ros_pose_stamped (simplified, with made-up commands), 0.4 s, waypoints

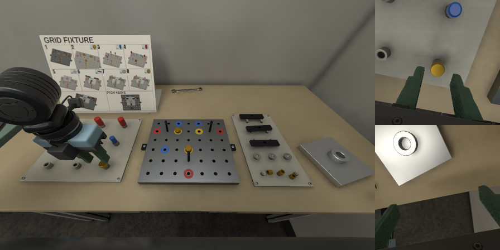R 321 -522 135, -1 1 -100, 0 -100 -1, 110. L 382 256 58, 0 0 -100, 0 -100 0, 37. Base. Head 0 48. Camera 214 0 384, 67 0 -74, 0 -100 0
right_pose: {position: {x: 0.3214, y: -0.5222, z: 0.1353}, orientation: {x: -1.000, y: -0.001, z: 0.003, w: 0.003}}
right_gripper: {position: 0.1100}
left_pose: {position: {x: 0.3819, y: 0.2564, z: 0.0580}, orientation: {x: 1.000, y: -0.002, z: 0.000, w: 0.000}}
left_gripper: {position: 0.0375}
base: {forward: 0.0000, left: 0.0000, turn_left: 0.000}
head: {pan: -0.002, tilt: 0.838}

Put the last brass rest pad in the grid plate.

right_pose: {position: {x: 0.3215, y: -0.5221, z: 0.1353}, orientation: {x: -1.000, y: -0.001, z: 0.003, w: 0.003}}
left_pose: {position: {x: 0.3816, y: 0.2562, z: 0.0294}, orientation: {x: 1.000, y: -0.002, z: 0.001, w: 0.000}}
base: {forward: 0.0000, left: -0.0001, turn_left: 0.000}
head: {pan: -0.005, tilt: 0.837}
